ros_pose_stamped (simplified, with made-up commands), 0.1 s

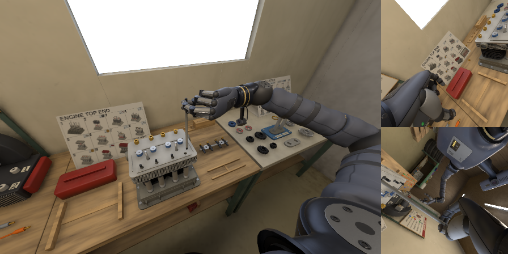R 432 -151 450, 65 76 0, -76 65 0, 3, tips 15 36 124, 23 54 126, 7 54 125, -10 42 56, -22 42 51. L 471 371 351, -1 0 -100, -91 42 1, 43, tips 15 -7 125, 15 -87 126, 6 -43 74, -10 -40 66, -21 -39 60. Base. Head -23 39. Camera 130 -33 627, 72 -31 -63, -39 -92 0
right_pose: {position: {x: 0.4317, y: -0.1511, z: 0.4497}, orientation: {x: -0.293, y: 0.643, z: 0.296, w: 0.642}}
right_gripper: {position: 0.0032}
right_thumb: {thumb_x: 0.0155, thumb_y: 0.0360, thumb_z: 0.1238}
right_index: {index_x: 0.0233, index_y: 0.0541, index_z: 0.1255}
right_middle: {middle_x: 0.0067, middle_y: 0.0543, middle_z: 0.1246}
right_ring: {ring_x: -0.0104, ring_y: 0.0420, ring_z: 0.0562}
right_little: {little_x: -0.0218, little_y: 0.0415, little_z: 0.0507}
left_pose: {position: {x: 0.4708, y: 0.3714, z: 0.3506}, orientation: {x: 0.539, y: -0.842, z: -0.002, w: 0.004}}
left_gripper: {position: 0.0427}
left_thumb: {thumb_x: 0.0151, thumb_y: -0.0073, thumb_z: 0.1245}
left_index: {index_x: 0.0152, index_y: -0.0866, index_z: 0.1257}
left_middle: {middle_x: 0.0060, middle_y: -0.0433, middle_z: 0.0743}
left_ring: {ring_x: -0.0097, ring_y: -0.0402, ring_z: 0.0657}
left_little: {little_x: -0.0215, little_y: -0.0387, little_z: 0.0595}
base: {forward: 0.0000, left: 0.0000, turn_left: 0.000}
head: {pan: -0.404, tilt: 0.678}

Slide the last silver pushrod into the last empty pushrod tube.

right_pose: {position: {x: 0.4318, y: -0.1468, z: 0.4403}, orientation: {x: -0.299, y: 0.641, z: 0.302, w: 0.640}}
right_gripper: {position: 0.0003}
right_thumb: {thumb_x: 0.0163, thumb_y: 0.0436, thumb_z: 0.1213}
right_index: {index_x: 0.0229, index_y: 0.0508, index_z: 0.1234}
right_middle: {middle_x: 0.0064, middle_y: 0.0510, middle_z: 0.1231}
right_ring: {ring_x: -0.0107, ring_y: 0.0422, ring_z: 0.0561}
right_little: {little_x: -0.0213, little_y: 0.0416, little_z: 0.0505}
left_pose: {position: {x: 0.4699, y: 0.3713, z: 0.3506}, orientation: {x: 0.539, y: -0.842, z: -0.002, w: 0.003}}
left_gripper: {position: 0.0424}
left_thumb: {thumb_x: 0.0153, thumb_y: -0.0071, thumb_z: 0.1247}
left_index: {index_x: 0.0152, index_y: -0.0868, index_z: 0.1257}
left_middle: {middle_x: 0.0060, middle_y: -0.0433, middle_z: 0.0736}
left_ring: {ring_x: -0.0098, ring_y: -0.0395, ring_z: 0.0649}
left_little: {little_x: -0.0213, little_y: -0.0386, little_z: 0.0595}
head: {pan: -0.401, tilt: 0.679}
